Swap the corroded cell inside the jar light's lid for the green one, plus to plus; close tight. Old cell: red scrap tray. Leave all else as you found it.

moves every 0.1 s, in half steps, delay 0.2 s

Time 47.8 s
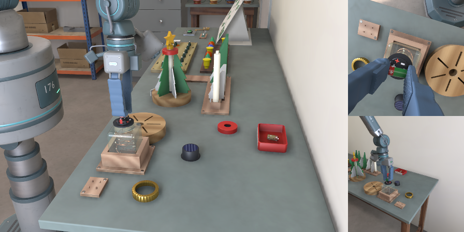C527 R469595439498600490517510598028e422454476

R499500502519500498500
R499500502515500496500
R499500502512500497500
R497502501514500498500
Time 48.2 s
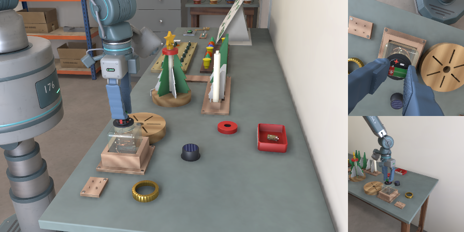C527 R469595439500600504517496598028e421456472

R497502501512500497500
R497504501507500499500
hold
hold
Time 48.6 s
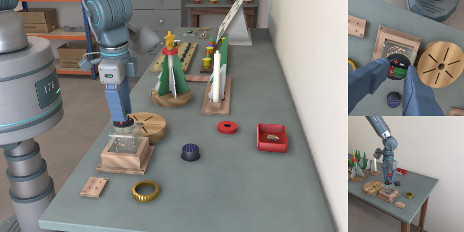C527 R469595439503599514517486598028e420457468

R499504502500500500510
R499504502500500500507
hold
hold
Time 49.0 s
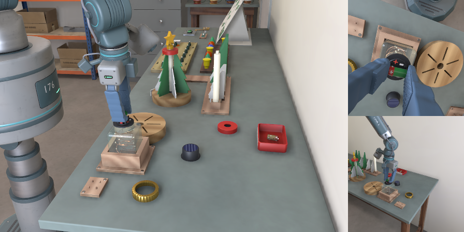C527 R469595439503599515517484597038e420458468

R497502501
R498494504496500500500
R500486504
R498478504500500500500
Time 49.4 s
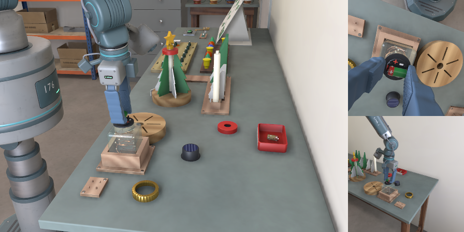C527 R469595438502599515517485597035e420458468

R496476498505500498500
R496484489510500498500
R495492482512502499500
R495502482509502500500
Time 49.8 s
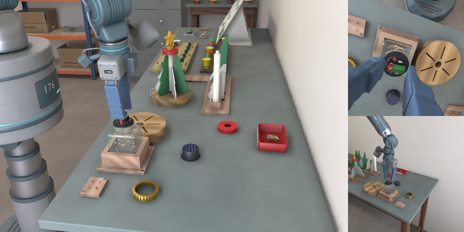C527 R469591438503599516517483597035e418456468

R495506487503500499500
R497512497
R497514501
R499516502
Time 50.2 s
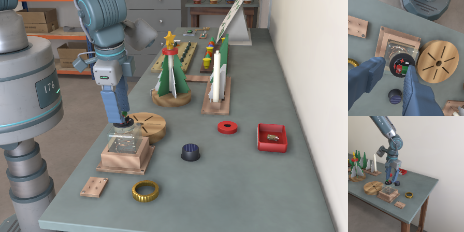C527 R469592434504598522517478596035e418459464

R499518502
R497520501
R497524501
hold
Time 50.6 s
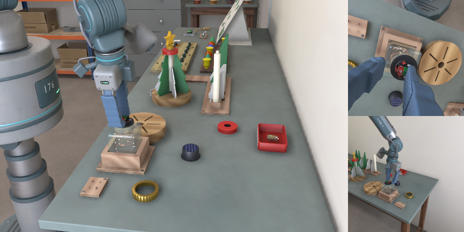C527 R469595435504598521517478596035e419460463

hold
R497516501
R499504502
R501484503497494503500
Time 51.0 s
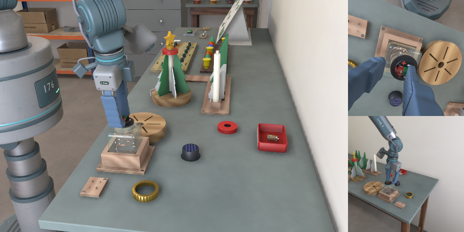C527 R469595434504598522517478596035e419461463

R504466502491486505500
R514462504482468510500
R524474505475450517524
R538494504468434523500
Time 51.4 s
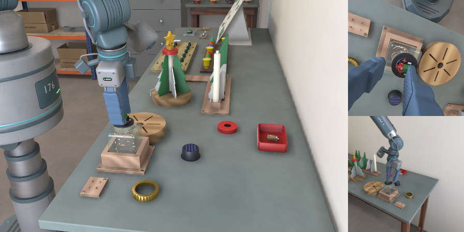C527 R470591434500598518510482598035e420458467

R545506503461424526500
R547516502459422527500
R550522501460422525500
R553528500460422525500
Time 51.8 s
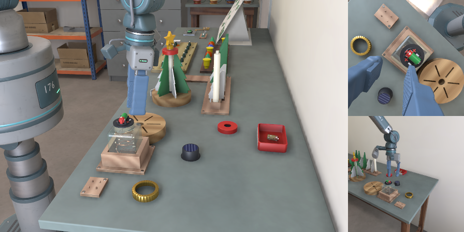C527 R479590435481597487461505592059e432462478

R554532503459420527500
R554542503459420527500
R556550504461422526500
R551562504462426525500
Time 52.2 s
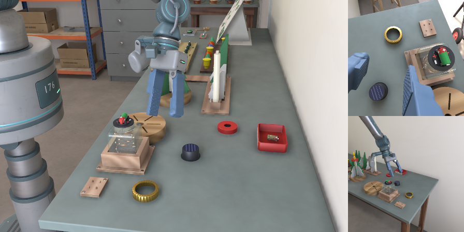C527 R489596435481585452419514557059e441469487

R546568506466432522500
R533558504475448517500
R519542502484468510500
R504522500492484503500
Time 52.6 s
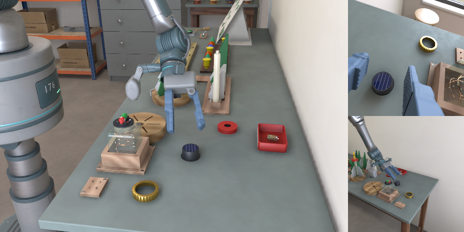C527 R502611436505564423400503497059e454486495

hold
R497498501500500500500
hold
R497498501
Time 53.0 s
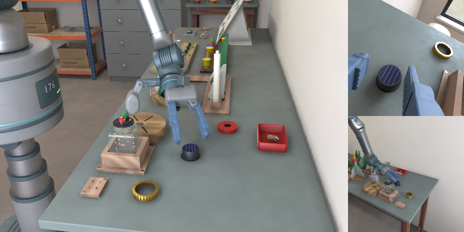C527 R504615436511560421401500486059e456490495

hold
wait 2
R496498498
hold
hold
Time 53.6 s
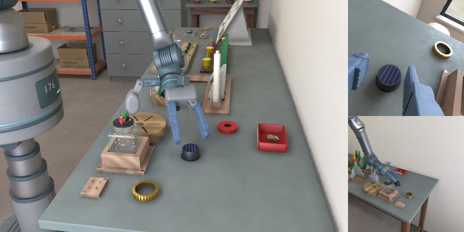C527 R504615436511560421401500486059e456490495

hold
R501506498
R503514493
R504524486
R506526483
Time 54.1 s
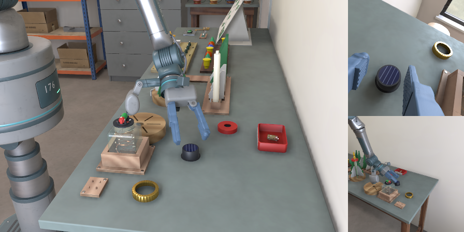C527 R504616435511560421401500486059e456490495

R503520488
R503508495
R500502500502500501500
hold
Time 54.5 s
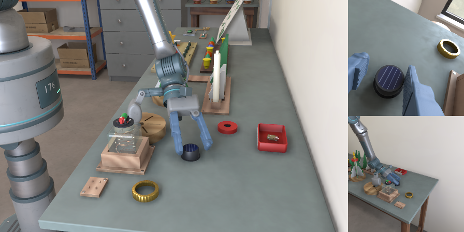C527 R505621432511560421401500486059e458496492

hold
R497496501498500499478
hold
R499498502
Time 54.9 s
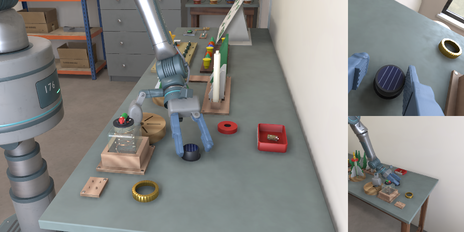C527 R505622432510561421401499486059e458496492

hold
hold
hold
R497490501
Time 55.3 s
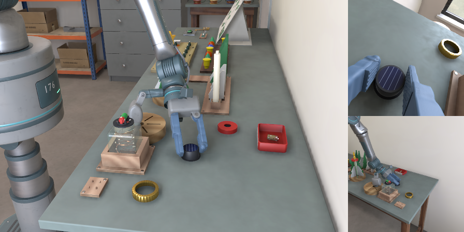C527 R505622432510560421401499486043e458496492

R496478500
R487454500501502498500
R474432499
R459414499500504500500
R445408499500508500500
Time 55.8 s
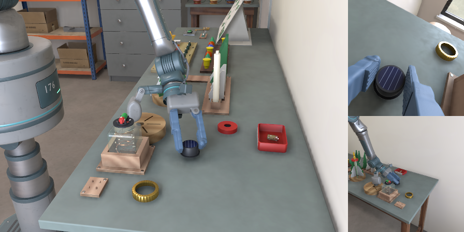C527 R504615432511561421401500487043e454488492

R433408498500510500500
R422414497499510502500
R413424498499510502500
R407432497500510500500
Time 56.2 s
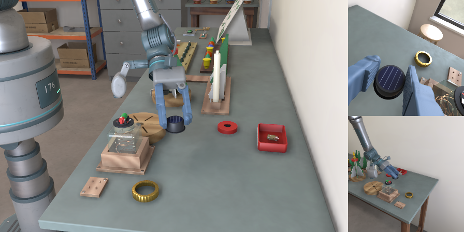C527 R492596431507561421400501491043e443469493

R402446497500512500500
R406462499499512502500
R428480500499510502500
R452492500
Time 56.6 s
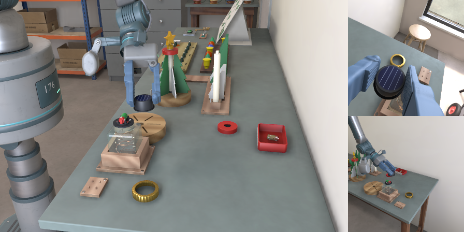C527 R472583430502561421400501498043e431455493

R474498499500504500500
hold
hold
hold
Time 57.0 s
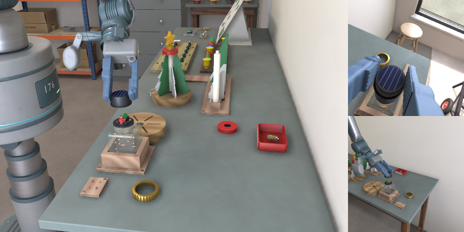C527 R463582430499561421400501502043e429454492

hold
hold
R499498502
R501498503
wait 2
